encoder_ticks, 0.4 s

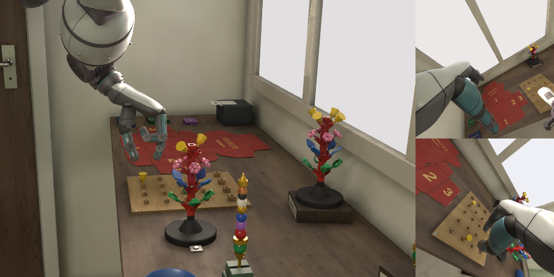R joints 109 17 -123 110 -134 86 -77, 623 -14 93, 0 -36 -93, 100 -6 3, 16, tips 22 32 153, 23 83 155, 9 55 93. L joints 90 52 -37 121 67 -110 51, 611 251 537, 0 0 -100, -100 0 0, 119, tips 22 14 152, 30 -130 154, 6 -130 154. Torso joints 528. Camera 481 -1182 463, 23 93 -27, 97 -24 2
3288,2242,644,3305,522,3031,1171,16,22,32,153,23,83,155,9,55,93,3068,2641,1623,3426,2810,800,2623,119,22,14,152,30,-130,154,6,-130,154,528

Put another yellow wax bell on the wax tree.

3240,2208,625,3279,470,3058,1247,16,22,32,153,23,83,155,9,55,93,3068,2642,1624,3426,2811,801,2624,119,22,14,152,30,-130,154,6,-130,154,529
